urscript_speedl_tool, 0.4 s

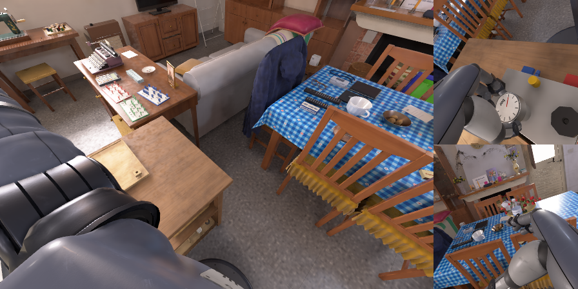R 575 220 -39, -17 48 86, 93 -22 30, 96, tips 15 -12 123, 21 106 124, 4 106 125, -13 107 122, -28 104 102. L -517 592 149, 0 100 0, -99 0 -11, 26, tips 16 -18 124, 14 -74 125, 6 -44 65, -10 -40 58, -21 -41 53. Base. Head 35 51. Camera 748, 0 78 63, 100 0 0

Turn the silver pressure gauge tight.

speedl(in_tool([0.000, 0.000, 0.000, 0.00, 0.00, 0.00]), a=5) # right
rq_move(0) # right
set_thumb([0.000, 0.000, 0.000]) # right
set_index([0.000, 0.000, 0.000]) # right
set_middle([0.000, 0.000, 0.000]) # right
set_ring([0.000, 0.000, 0.000]) # right
set_little([0.000, 0.000, 0.000]) # right
speedl(in_tool([0.001, 0.000, 0.000, 0.00, 0.01, 1.15]), a=5) # left
rq_move(226) # left
set_thumb([-0.004, 0.001, 0.000]) # left
set_index([0.000, 0.000, 0.000]) # left
set_middle([0.000, -0.003, -0.004]) # left
set_ring([-0.002, -0.002, -0.002]) # left
set_little([-0.001, -0.002, -0.002]) # left
set_base([0.000, 0.000, 0.000])
set_head([0.00, 0.00])
